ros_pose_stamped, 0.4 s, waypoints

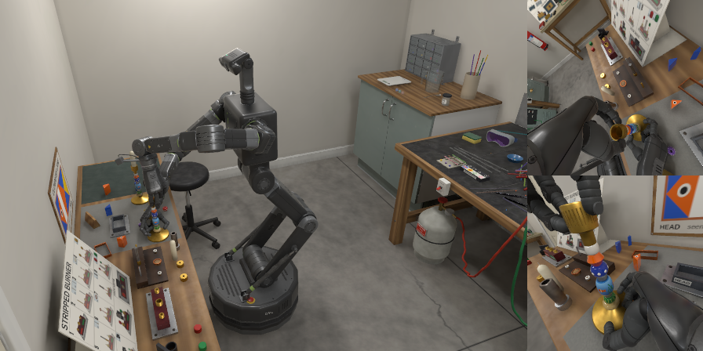R 486 239 865, -24 69 -69, 94 34 1, 36, tips 15 12 112, 15 82 114, 6 43 74, -10 40 66, -22 39 60. L 484 244 1032, 4 -31 -95, 13 -94 31, 24, tips 15 -26 124, 24 -66 126, 6 -65 125, -10 -40 60, -21 -40 55. Base. Camera 523 1670 1943, -29 -81 -51, -94 34 -1
right_pose: {position: {x: 0.4860, y: 0.2394, z: 0.8653}, orientation: {x: -0.525, y: -0.754, z: -0.232, w: 0.320}}
right_gripper: {position: 0.0363}
right_thumb: {thumb_x: 0.0152, thumb_y: 0.0115, thumb_z: 0.1122}
right_index: {index_x: 0.0151, index_y: 0.0824, index_z: 0.1136}
right_middle: {middle_x: 0.0064, middle_y: 0.0433, middle_z: 0.0741}
right_ring: {ring_x: -0.0098, ring_y: 0.0402, ring_z: 0.0657}
right_little: {little_x: -0.0216, little_y: 0.0389, little_z: 0.0598}
left_pose: {position: {x: 0.4844, y: 0.2444, z: 1.0319}, orientation: {x: 0.986, y: 0.065, z: 0.009, w: 0.155}}
left_gripper: {position: 0.0243}
left_thumb: {thumb_x: 0.0150, thumb_y: -0.0259, thumb_z: 0.1245}
left_index: {index_x: 0.0239, index_y: -0.0657, index_z: 0.1256}
left_middle: {middle_x: 0.0061, middle_y: -0.0648, middle_z: 0.1252}
left_ring: {ring_x: -0.0097, ring_y: -0.0400, ring_z: 0.0602}
left_little: {little_x: -0.0210, little_y: -0.0396, little_z: 0.0546}
base: {forward: 0.0000, left: 0.0000, turn_left: 0.000}

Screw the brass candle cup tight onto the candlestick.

right_pose: {position: {x: 0.4850, y: 0.2376, z: 0.8553}, orientation: {x: -0.529, y: -0.753, z: -0.224, w: 0.321}}
right_gripper: {position: 0.0351}
right_thumb: {thumb_x: 0.0112, thumb_y: 0.0132, thumb_z: 0.1126}
right_index: {index_x: 0.0130, index_y: 0.0815, index_z: 0.1142}
right_middle: {middle_x: 0.0064, middle_y: 0.0431, middle_z: 0.0736}
right_little: {little_x: -0.0214, little_y: 0.0389, little_z: 0.0599}
left_pose: {position: {x: 0.4870, y: 0.2444, z: 1.0319}, orientation: {x: 0.904, y: -0.398, z: -0.066, w: 0.144}}
left_gripper: {position: 0.0095}
left_thumb: {thumb_x: 0.0167, thumb_y: -0.0471, thumb_z: 0.1184}
left_index: {index_x: 0.0219, index_y: -0.0537, index_z: 0.1226}
left_middle: {middle_x: 0.0061, middle_y: -0.0553, middle_z: 0.1212}
left_ring: {ring_x: -0.0097, ring_y: -0.0405, ring_z: 0.0575}
left_little: {little_x: -0.0211, little_y: -0.0406, little_z: 0.0520}
